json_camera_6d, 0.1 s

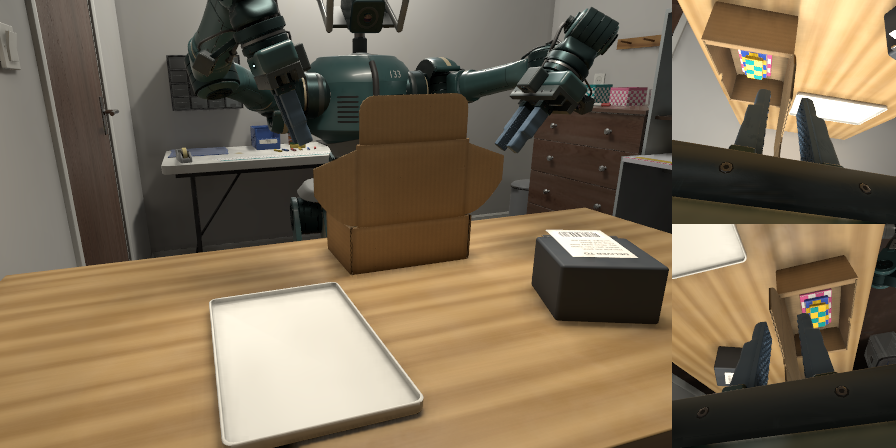R -51 -127 659, 34 87 36, -30 -26 92, 25. L 282 -132 753, -58 81 9, 21 26 -94, 26. Base. Camera 288, -2 -96 -29
{"right": {"position": [-0.051, -0.127, 0.659], "rotation": [-0.892, 0.418, -0.175, -0.301, -0.259, 0.918], "gripper": 0.025}, "left": {"position": [0.282, -0.132, 0.753], "rotation": [0.788, 0.523, 0.324, 0.214, 0.261, -0.941], "gripper": 0.026}, "base": [0.000, 0.000, 0.000]}

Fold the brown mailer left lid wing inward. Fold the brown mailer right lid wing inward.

{"right": {"position": [-0.046, -0.123, 0.649], "rotation": [-0.896, 0.420, -0.145, -0.272, -0.261, 0.926], "gripper": 0.025}, "left": {"position": [0.283, -0.127, 0.742], "rotation": [0.764, 0.526, 0.374, 0.270, 0.267, -0.925], "gripper": 0.026}, "base": [0.000, 0.000, 0.000]}
